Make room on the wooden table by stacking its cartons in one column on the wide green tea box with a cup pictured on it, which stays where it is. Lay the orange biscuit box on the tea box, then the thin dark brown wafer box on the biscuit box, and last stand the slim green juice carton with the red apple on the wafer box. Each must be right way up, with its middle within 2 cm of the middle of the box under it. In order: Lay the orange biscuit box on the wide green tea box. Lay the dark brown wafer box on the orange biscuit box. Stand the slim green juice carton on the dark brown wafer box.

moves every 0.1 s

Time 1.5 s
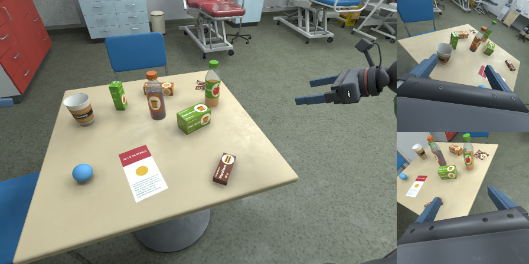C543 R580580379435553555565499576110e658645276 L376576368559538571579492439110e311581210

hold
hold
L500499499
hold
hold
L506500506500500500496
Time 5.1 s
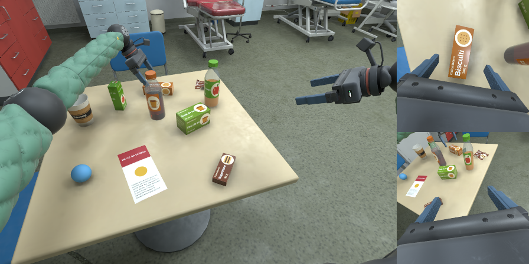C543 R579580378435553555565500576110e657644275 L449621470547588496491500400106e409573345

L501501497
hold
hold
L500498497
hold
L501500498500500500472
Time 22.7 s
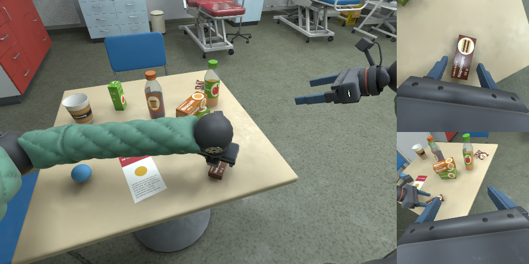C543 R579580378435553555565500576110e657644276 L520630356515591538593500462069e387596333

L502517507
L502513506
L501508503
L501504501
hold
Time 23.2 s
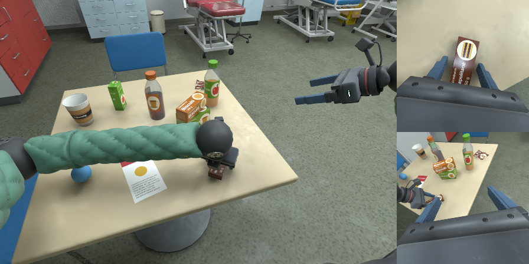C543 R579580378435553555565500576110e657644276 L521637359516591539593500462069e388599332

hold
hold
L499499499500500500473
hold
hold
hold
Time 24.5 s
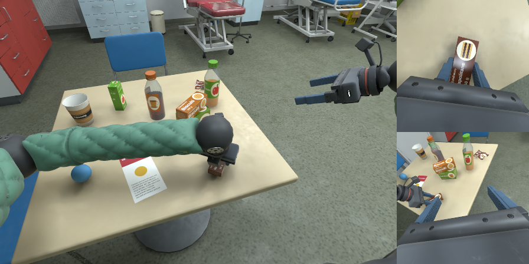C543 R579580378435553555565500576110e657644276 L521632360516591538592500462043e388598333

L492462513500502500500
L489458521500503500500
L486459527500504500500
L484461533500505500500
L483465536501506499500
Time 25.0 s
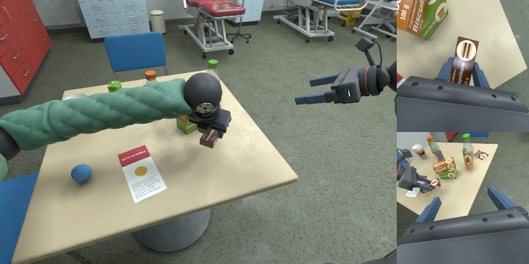C543 R579580378435553555565500576110e657644276 L515612373518591537590500455043e383584334

L482469540501506499500
L481475540500505500500
L480478543500505500500
L480483544501505500500
L479488546501505500500
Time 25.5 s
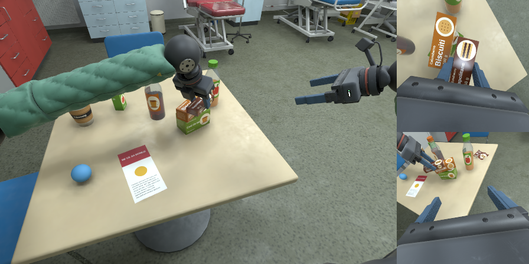C543 R579580378435553555565500576110e657644276 L505601396522591535585500447043e378576333

L480495544501504500500
L484500534
L489503523
L494504511
L497503505500500500500
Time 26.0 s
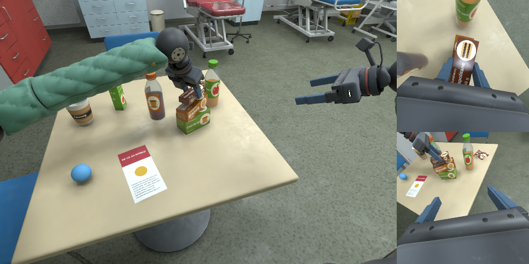C543 R579580378435553555565500576110e657644275 L499602410523591535583500445043e377576333

L498503502
L499503501
L499503499
L499501499
hold
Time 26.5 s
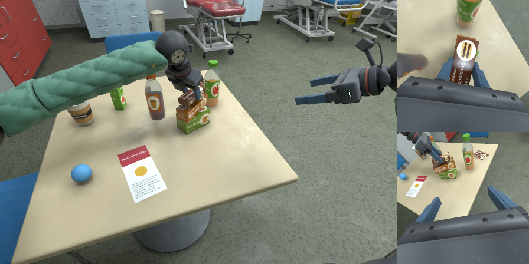C543 R579580378435553555565500576110e657644275 L499604411523591534583500444043e377577332

L499499499
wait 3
L500499498
L500502498
L501503498
L501504499
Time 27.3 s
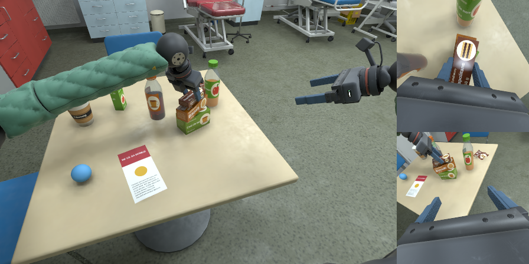C543 R579580378435553555565500576110e657644276 L499606411523591534583500444043e377578332

L500503499
L499503498
L499502498
L500502499
hold
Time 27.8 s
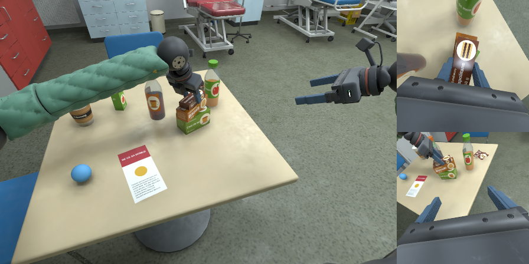C543 R579580378435553555565500576110e658644276 L499608411523591534583500445044e377579332

hold
hold
hold
L499499499500500500527
hold
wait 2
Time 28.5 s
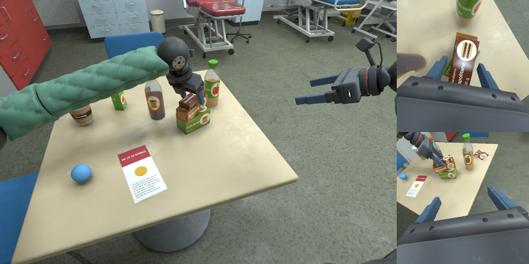C543 R579580378435553555565500576110e657644276 L499608411523591534583500444070e377579332

hold
hold
L498490496
L494480494
L486470492
L478466490500499500500
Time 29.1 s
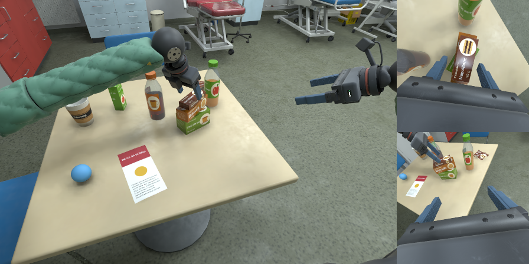C543 R579580378435553555565500576110e657644275 L495600409523591534583500445070e375576331

L467465491501496500500
L459470491501493499500
L451475494500491499500e469488480
L448481496500490500500
L446485499501489500500
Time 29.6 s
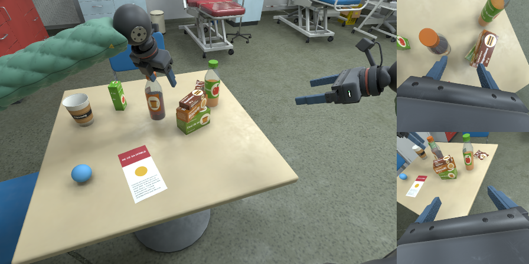C543 R579580378435553555565500576110e658644275 L472587406518590538590500457070e360568322

L446490501501488500500
L446495507500488500500
L447500512500489500500
L450506517501489500500
L450509521501488500500
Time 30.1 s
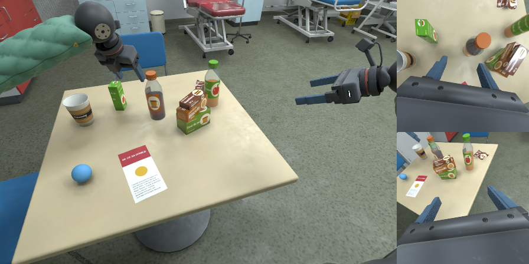C543 R580580378435553555565500576110e658644276 L445587413510590542597500477070e347568311

L453512523501489500500
L456515524501489500500
L456518527501490500500
L460519527501491500500
L466519523501494500500
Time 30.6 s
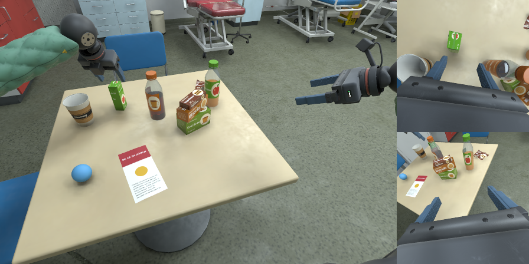C543 R580580378435553555565500576110e658644275 L423597427503590544600499495070e343572306

L475517518
L485511512
L493506507
L497503503
L499502501
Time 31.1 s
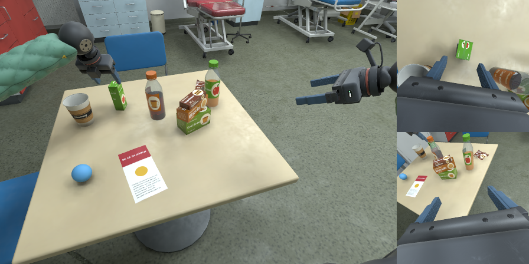C543 R580580378435553555565500576110e658645275 L417602432502589545600500496070e344574306

L499502501
L499500500500499500500
hold
hold
hold
L500508503500500500491
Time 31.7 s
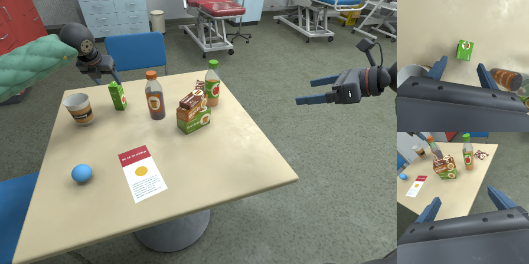C543 R580580378435553555565500576110e658644275 L417603433502589545600500496070e344575306

L500518508
L500529513e511512509
L499532516e512512510
L499531515
L500524512
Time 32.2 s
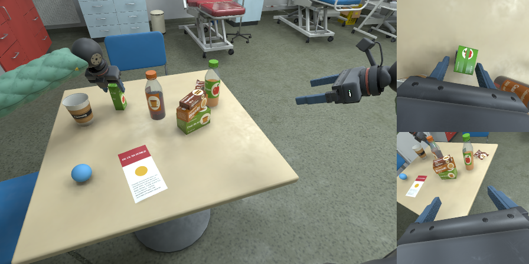C543 R580580378435553555565500576110e658644275 L417617440502590544600500496061e348580309

L500516507
L500510504
L500505502
L500503501
hold
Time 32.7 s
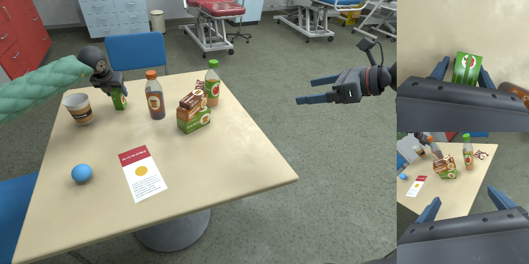C543 R580580378435553555565500576110e658644275 L417623443502590544600500496061e350582311

hold
hold
L499498499500500500473
hold
hold
hold
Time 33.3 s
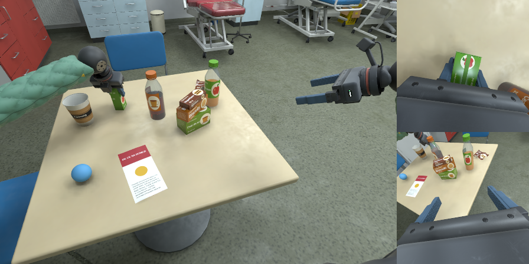C543 R580580378435553555565500576110e658644275 L417623443502590544600500496037e350582311

hold
hold
L499498499501500500495
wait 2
L500499499500500500500
hold
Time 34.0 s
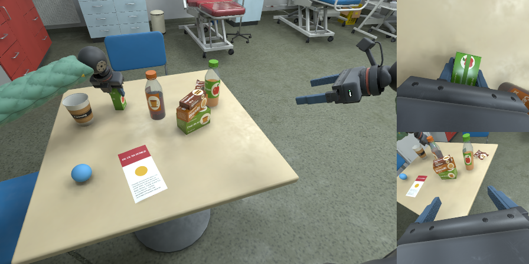C543 R580580378435553555565500576110e658644275 L417623443501589545600500496037e350582311

L500496498
L501491496
L504482492
L509473485
L515466477500502500500
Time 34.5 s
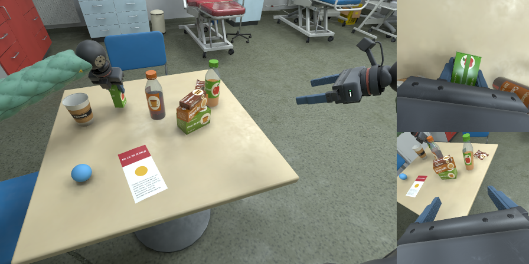C543 R580580378435553555565500576110e658644275 L420615439502589545600500496037e349580310

L520463471500505500500
L523463466500507500500
L525465463500509500500
L526468464500509500500
L528469462500510499500
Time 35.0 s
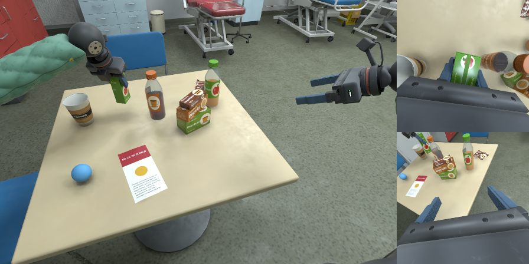C543 R580580378435553555565500576110e658644276 L433598421507589545599501483037e344574307

L531472462499510499500
L534475462499510500500
L538478466500509500500e506491508
L542481471500509500500e511492513
L547483478500510500500e518494520
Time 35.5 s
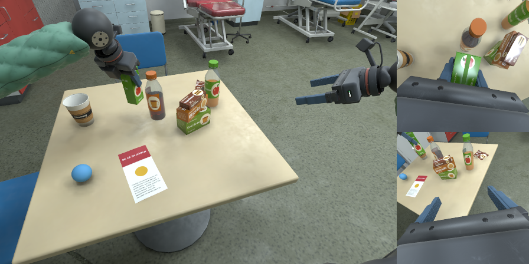C543 R580580378435553555565500576110e658645276 L452588404515589542594500466037e344569308

L551486487500510500500e525496526
L553488497500510499500e531498530
L552489504500509499500e535495532
L552492508500509500500
L551493512500509500500
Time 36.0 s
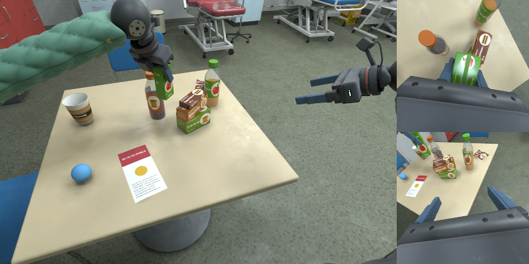C543 R580580378435553555565500576110e658644276 L480583405522590538587500450037e359566322

L551494514500508500500
L547498515
L538500513501502499500
L522501508
L508502503
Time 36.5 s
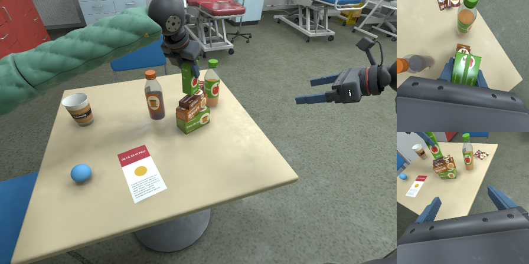C543 R579580378435553555565500576110e657644276 L498583411524590537584500445037e376565334

L503502500
L502502500
L502501500
L501500499
hold
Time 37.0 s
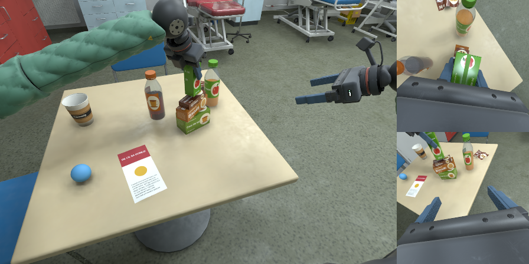C543 R579580378435553555565500576110e658644276 L500585412524589537584500445037e378566334

L499498498
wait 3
L499499499
L499501499
L498502498
L498503498
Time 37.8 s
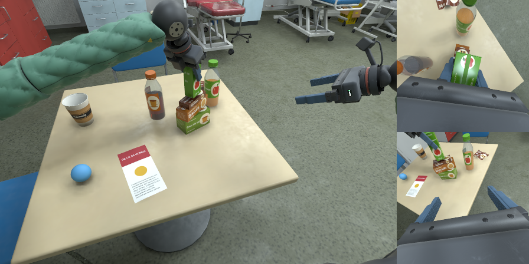C543 R579580378435553555565500576110e658644276 L500587412524589537584500445037e378567334

L499503498
L499503499
L499502499
hold
L500499498
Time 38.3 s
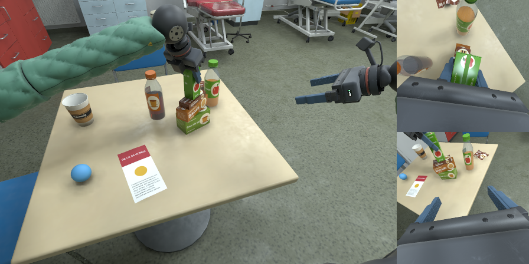C543 R579580378435553555565500576110e658644276 L499588412524589537584500445037e377568334

hold
hold
hold
L499500499500500500527
hold
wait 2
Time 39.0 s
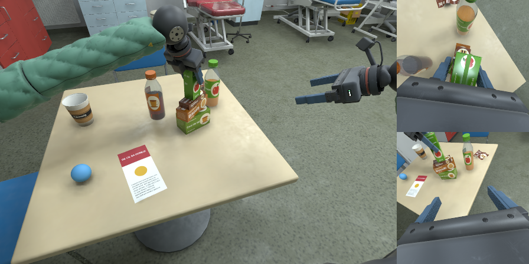C543 R579580378435553555565500576110e658644276 L499589412524590537584500445063e377568334

hold
hold
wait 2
L498490496500500500526
L496481493
L493474488
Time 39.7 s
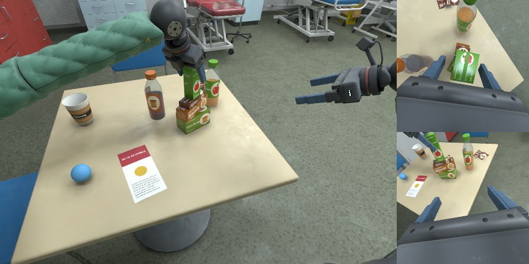C543 R579580378435553555565500576110e658644276 L499584410524590537584500445088e377566334

L489472483
L485473476
L481476469
L477478463
L476479462
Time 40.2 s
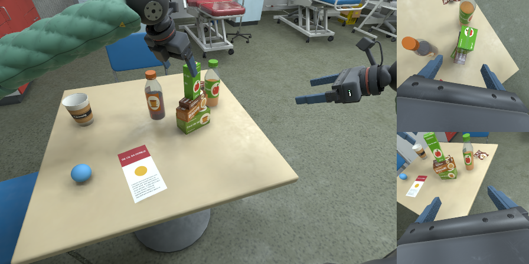C543 R579580378435553555565500576110e658644276 L489572396524589538584500445090e367561328

L478481465
L481483469
L486486476
L489488481
L493491487
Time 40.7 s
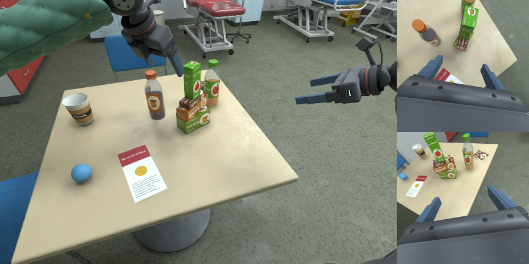C543 R579580378435553555565500576110e658644276 L481565383524589538584500445090e357557321

L495493491
L496495495
hold
L499498498
hold
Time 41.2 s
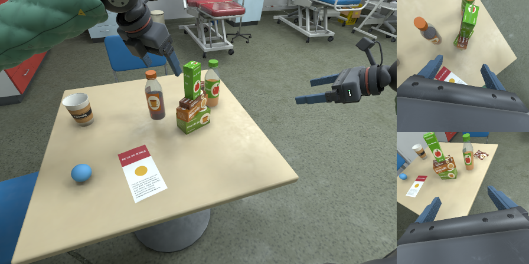C543 R579580378435553555565500576110e658644276 L480564382524590537584500445090e356557320

hold
hold
hold
hold
hold
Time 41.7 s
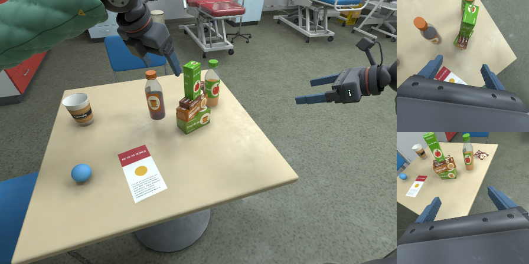C543 R579580378435553555565500576110e658644276 L480564382524590537584500445090e356557320

done
